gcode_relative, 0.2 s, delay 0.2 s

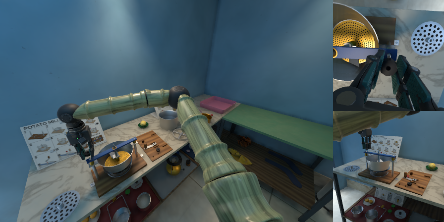R 702 91 222, 0 1 -100, 6 100 1, 26. Camera 129 -47 675, 77 -46 -45, -51 -86 0

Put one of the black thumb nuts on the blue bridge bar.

G91 G1 X-4.8 Y-0.8 Z-1.8 A-0.4 B0.3 C0.0 S0.0
